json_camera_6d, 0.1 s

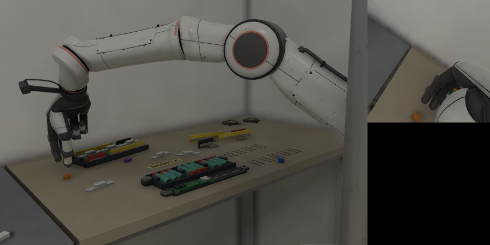R -319 91 982, 4 98 20, -51 -15 85, 40, tips 21 34 177, 33 96 178, 9 95 178, -14 57 94, -30 55 84. Base. Camera 1149, -3 -98 -21
{"arm": {"position": [-0.319, 0.091, 0.982], "rotation": [-0.861, 0.138, -0.489, -0.506, -0.153, 0.849], "gripper": 0.040, "thumb": [0.021, 0.034, 0.177], "index": [0.033, 0.096, 0.178], "middle": [0.009, 0.095, 0.178], "ring": [-0.014, 0.057, 0.094], "little": [-0.030, 0.055, 0.084]}, "base": [0.000, 0.000, 0.000]}

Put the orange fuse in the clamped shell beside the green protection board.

{"arm": {"position": [-0.323, 0.109, 0.991], "rotation": [-0.863, 0.135, -0.487, -0.504, -0.166, 0.847], "gripper": 0.034, "thumb": [0.021, 0.036, 0.176], "index": [0.033, 0.093, 0.177], "middle": [0.009, 0.092, 0.177], "ring": [-0.014, 0.057, 0.093], "little": [-0.030, 0.055, 0.083]}, "base": [0.000, 0.000, 0.000]}
